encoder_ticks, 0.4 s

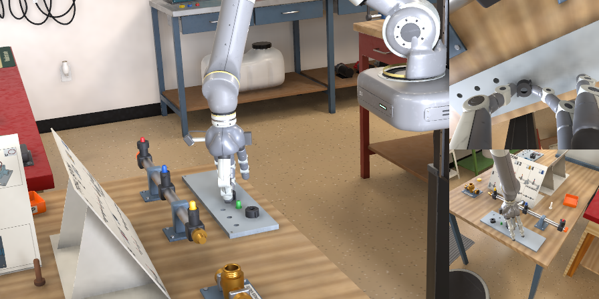R joints 27 44 3 120 -13 18 89, 461 -183 39, 0 0 -100, -34 -94 0, 27, tips 0 -26 175, 30 107 171, 0 24 177, -30 106 171. Torso joints 909. Base. Camera 786 1535 735, -17 -93 -32, -98 21 -7
2360,2551,2086,3419,1895,2250,3059,27,0,-26,175,30,107,171,0,24,177,-30,106,171,909,0,0,2048

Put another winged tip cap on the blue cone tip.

2365,2509,2091,3432,1895,2284,3043,12,0,-16,172,30,107,171,0,9,172,-30,99,175,909,0,0,2048
